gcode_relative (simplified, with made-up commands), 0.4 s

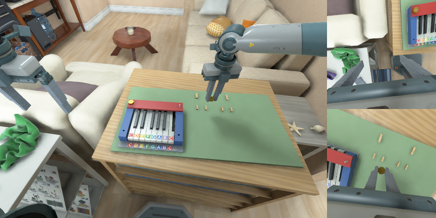R 605 -162 114, 0 0 -100, 20 -98 0, 23. L 395 400 236, 0 0 -100, 0 -100 0, 128. Base. Camera 132 8 586, 64 6 -77, 9 -100 0

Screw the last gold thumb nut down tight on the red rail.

T1 G91 G1 X-15.9 Y88.0 Z0.6 A0.3 B0.0 C31.1 S0.5
T2 G91 G1 X0.0 Y0.3 Z-0.1
